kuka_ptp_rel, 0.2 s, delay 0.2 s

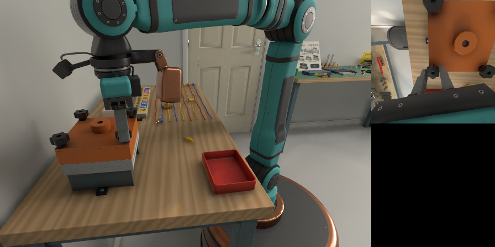R joints -44 -4 97 0 87 -165, 460 385 146, 0 0 -100, 48 -88 0, 29. Camera 273 731 349, 14 -88 -45, -99 -15 -1

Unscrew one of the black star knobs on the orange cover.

PTP_REL {A1 -0.08, A2 0.24, A3 -0.25, A4 -0.02, A5 0.43, A6 11.36}
GRIP(40.3)
